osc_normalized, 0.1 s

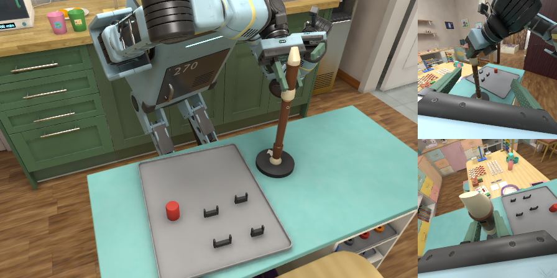R 510 3 280, 76 -28 -58, -35 -94 -1, 27. L 390 151 271, 33 -94 -7, -91 -30 -28, 110. Camera 930 -559 669, -62 46 -64, 60 80 0

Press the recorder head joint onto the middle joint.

[0.000, -0.001, -0.020, 0.000, 0.000, 0.000, 1.00, 0.000, 0.000, 0.000, 0.000, 0.000, 0.000, -1.00]
